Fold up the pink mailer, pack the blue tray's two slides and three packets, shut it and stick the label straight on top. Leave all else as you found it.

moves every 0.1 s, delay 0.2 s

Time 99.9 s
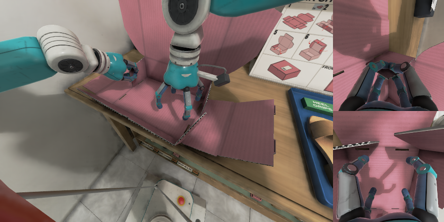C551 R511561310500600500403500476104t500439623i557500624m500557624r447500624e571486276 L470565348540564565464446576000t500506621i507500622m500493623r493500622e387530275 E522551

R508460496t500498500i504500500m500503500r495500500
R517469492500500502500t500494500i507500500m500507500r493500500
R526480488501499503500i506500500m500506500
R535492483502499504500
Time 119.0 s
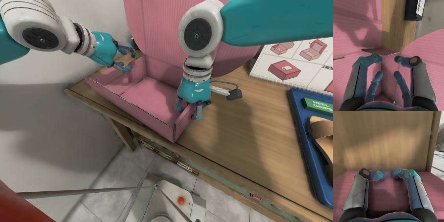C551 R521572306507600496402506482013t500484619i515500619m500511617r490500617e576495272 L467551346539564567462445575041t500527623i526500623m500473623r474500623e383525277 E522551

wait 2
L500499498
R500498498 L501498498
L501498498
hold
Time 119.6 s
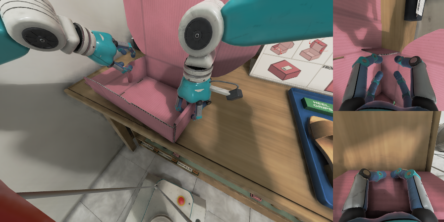C551 R521572306507600496402506481013t500484619i515500619m500511617r490500617e576495272 L467551346539564567462445575041t500527623i526500623m500473623r474500623e383525277 E522551

R500499499
hold
R499500499t500512493i478500486m500486491r515500490
R498503501t500509495i482500489m500490494r511500493
R498505501t500507496i485500491m500492496r508500495
R499505500t500505497i487500493m500495497r506500497
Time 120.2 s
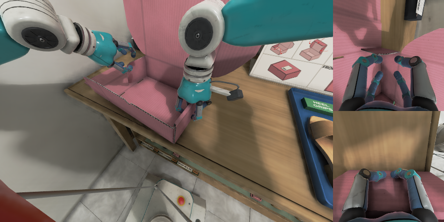C551 R521572306507600496402506482013t500484619i515500619m500511617r490500617e576495272 L468551346539564567462445575041t500527623i526500623m500473623r473500623e383525277 E522551

R499507500i489500494m500496498r504500498
R499509500t500505498
R499509500t500504499i490500495m500497500r503500499
R499509500
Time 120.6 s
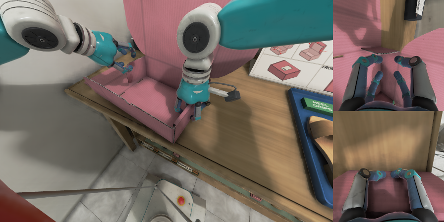C551 R521573306507600496402506481013t500484619i516500619m500511616r490500617e575496272 L468551346539564567462445574041t500527623i526500623m500473623r473500623e383525277 E522551

R499509500
R499507500i491500497r503500499
R499507500
R499508500
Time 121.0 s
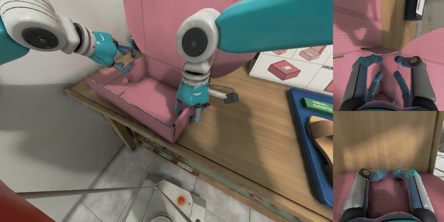C551 R521575306507600496402507481014t500484619i515500618m500511617r489500617e574497271 L468551346539564567462445574041t500527623i526500623m500473623r473500623e383525277 E522551

R499508500
Rt500503499i492500497m500498499r502500499
hold
hold
R499504500t500506497i487500494m500493497r507500497 L500492501t500506500i507500500m500494500r493500500
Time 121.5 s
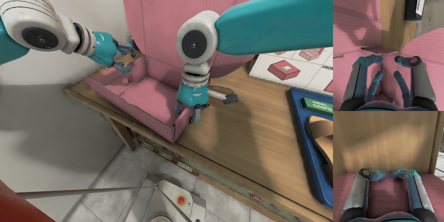C551 R521575306507600496402507481014t500484619i515500619m500511617r489500617e574497272 L468551346539564567462445574041t500527623i526500623m500473623r473500623e383525277 E522551

R499499500t500516490i475500483m500481486r519500487 L499485500
R499496499t500522484i468500473m500474477r526500477 L499482500e499496505
R500492499m500473476r527500476 L500483500e500497505
Rt500516489i473500480m500478483r522500483 L500488499t500501500r499500500
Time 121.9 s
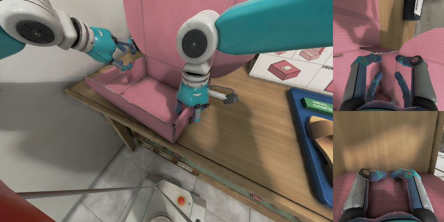C551 R521575306507600496402506481013t500484619i515500619m500511618r489500617e574497271 L468548346539564567462445574048t500531623i530500623m500469623r469500623e383524278 E522551

Rt500512492i478500485m500483488r517500488
hold
L500499500
B501500499
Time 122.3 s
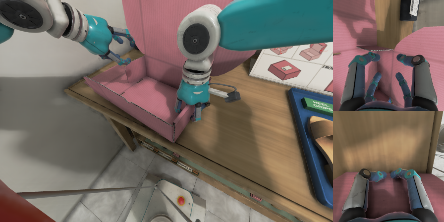C551 R521574306507600496402506481013t500485619i515500619m500511618r489500617e575496271 L468543346539564567462445575053t500533623i533500623m500467623r467500623e383523280 E522551

B510500493
R500498500 B524500482
Rt500515490i474500481m500479484r521500484 B536499471
Rt500518487i471500477m500476480r524500480 L503501504 B540499466
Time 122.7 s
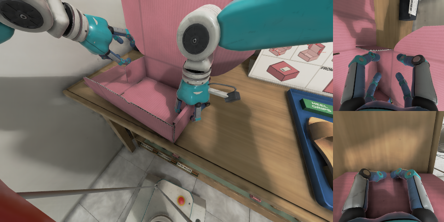C551 R521573306508600496402507481013t500485619i515500619m500511618r489500617e575497272 L468543346539563567462445574053t500533623i533500623m500467623r467500623e382523279 E522551

R501499500t500521485i468500473m500473476r527500476 B535499470
R499497497501501500500 B522498485
R498497496 L498497496
Rt500520485
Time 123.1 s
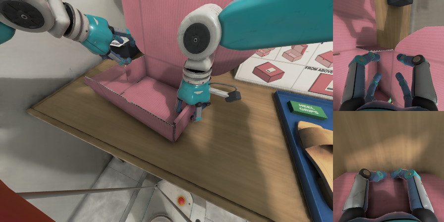C552 R521574306507600496402506481012t500485618i515500619m500511618r489500617e574496270 L468544346539564566462445575053t500533623i533500623m500467623r467500623e382523277 E522551

hold
hold
hold
L499499498
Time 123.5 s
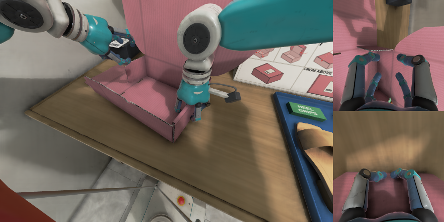C551 R521573306507600496402506482012t500486618i515500619m500511618r489500617e575496271 L468543346539564567462445575053t500533623i533500623m500467623r467500623e383523280 E522551

hold
hold
hold
hold
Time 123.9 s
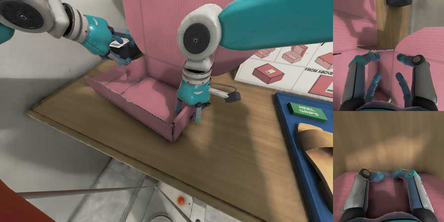C551 R521573306507600496402506482012t500485618i515500619m500511618r489500617e575496272 L468544346539564567462445574053t500533623i533500623m500467623r467500623e383523280 E522551

R517498499501498501500 L509497495495499502500 B500500500
R535498499501496501500 L518497492490497505500
R545499500501495501500 L523496492488497506500
R543499500501495502500 L522496492487497506500
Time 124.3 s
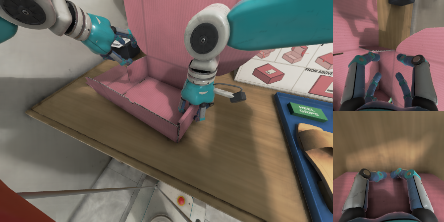C551 R526573306506600497402506480012t500486618i515500619m500511618r489500617e578496271 L470543345537568564462448577053t500533623i533500623m500467623r467500623e385523282 E522551

R540498500501496502500 L521496491487497506500
R541498500501496502500 L522496491488497507500
R542499500501495502500 L522496491488497507500
R542499499501495501500 L521496491487497506500e538502518
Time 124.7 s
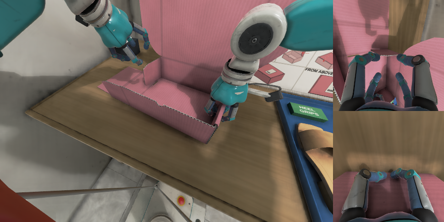C551 R544573306504600498404503473012t500486618i515500619m500511618r489500617e594494266 L479543341527581551463460584053t500533623i533500623m500467623r467500623e398525294 E522551

R541498499501495501500 L521496491487497506500e538500516
R541498499501495502500 L522496491488497506500e534493519
R541498500501496502500 L522496491488497506500e530487521
R539499500501496501500 L520497492489497505500e526486519
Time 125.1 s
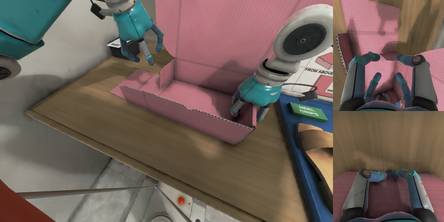C551 R563573306502600499406502466012t500486618i515500619m500511618r489500617e607492260 L489542337517592536462472588053t500533623i533500623m500467623r467500623e414525303 E522551

R524500500501497501500 L512497495493499503500e516491511
R508501499 L503498498497500501500
R500502499
R499502500
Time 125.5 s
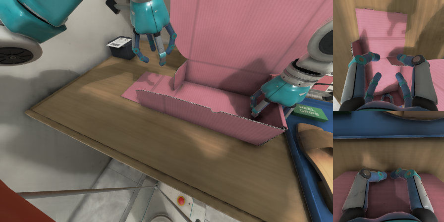C551 R576574306500600500408500461012t500486618i515500619m500511618r489500617e615490254 L495541334510597524461482590053t500533623i533500623m500467623r467500623e425520310 E522551

hold
hold
R499499499
hold
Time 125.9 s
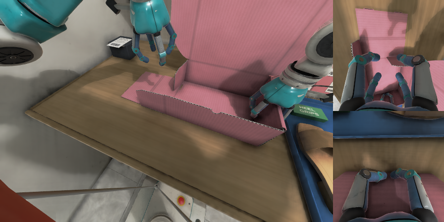C551 R576575306500600500408500461012t500486618i515500619m500511618r489500617e615491254 L495541334510597524461482590053t500533623i533500623m500467623r467500623e425520310 E522551

hold
hold
E492497
E468490
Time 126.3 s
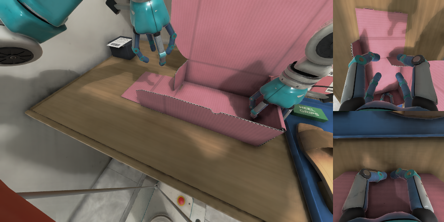C551 R576575306500600500408500461012t500486618i515500619m500511618r489500617e615491254 L495541334510597524461482590053t500533623i533500623m500467623r467500623e425520310 E522551

E435479
E404470
E387465
R500498499500500499500 E389466
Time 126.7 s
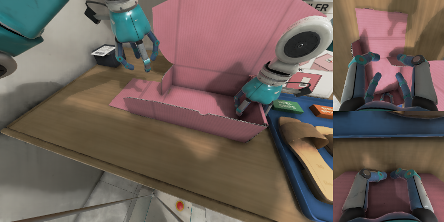C548 R563576317500600500415500447012t500486618i515500619m500511618r489500617e611492271 L479542331506597525447482583053t500533623i533500623m500467623r467500623e414521296 E513548

E410472
E445483
hold
hold
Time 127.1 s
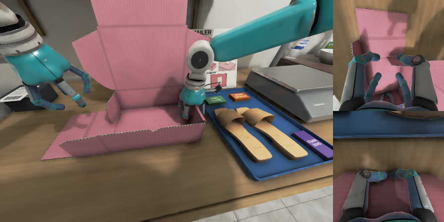C541 R521578333500600500446500416012t500486618i515500619m500511618r489500617e583494313 L439545311495597525416482552053t500533623i533500623m500467623r467500623e395523251 E487540

hold
hold
hold
hold
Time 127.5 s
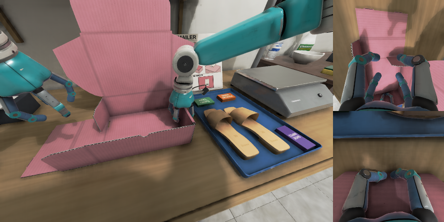C540 R515579334500600500451500413012t500486618i515500619m500511618r489500617e579494317 L434545307493597525413482547053t500533623i533500623m500467623r467500623e394524245 E484539

E503500
E521501
E550503
E579506
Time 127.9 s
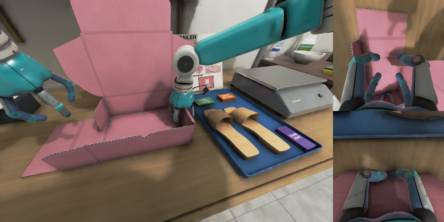C540 R516579334500600500450500413012t500486618i515500619m500511618r489500617e579494317 L435545307493597525414482547053t500533623i533500623m500467623r467500623e394524245 E485539

E593507
E585506
E558504
hold
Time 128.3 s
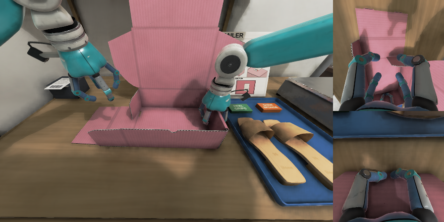C541 R547578325500600500426500433012t500486618i515500619m500511618r489500617e602494288 L462545325502597526433482572053t500533623i533500623m500467623r467500623e404523279 E503541

hold
hold
hold
hold
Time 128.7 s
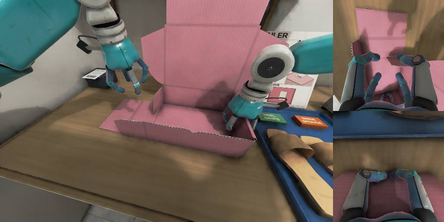C541 R561578317500600500417500445012t500486618i515500619m500511618r489500617e609494273 L476544330505597525444482581053t500533623i533500623m500467623r467500623e412523293 E511541

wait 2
Lt500505502i507500502m500495502r493500502
Lt500517504i524500503m500483504r475500502
Lt500530502i550500494m500470502r450500494
Lt500530499i548500489m500467498r452500489
Lt500523496i535500487m500475496r466500487
Lt500513497
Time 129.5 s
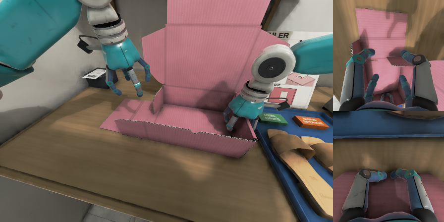C541 R561578317500600500416500445012t500486618i515500619m500511618r489500617e609494273 L476544330505597525445482581084t500549627i556500626m500452627r444500626e412523293 E512541

Li510500493r490500493
Li508500494r493500495
Lr495500496
L501498499r496500497e492487508
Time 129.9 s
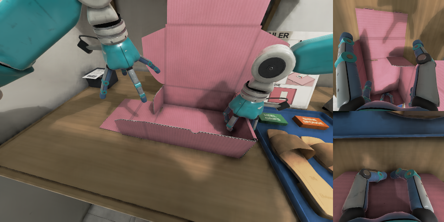C541 R561578317500600500416500445012t500486618i515500619m500511618r489500617e609494273 L476544330505597525445482581126t500573623i590500613m500428623r410500613e412523293 E512541

Le483471517
Le480462520
Le483461518
Le487459517
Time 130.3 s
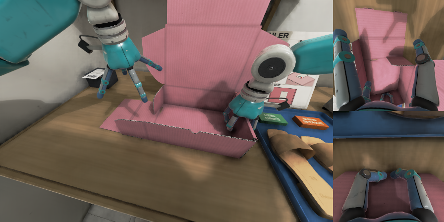C541 R561578317500600500416500445012t500486618i515500619m500511618r489500617e609494273 L477544330505597526445482581126t500573623i596500609m500427623r404500608e409517296 E512541

L500499498e490458516
Le494458514
Le497458512
Le500457511
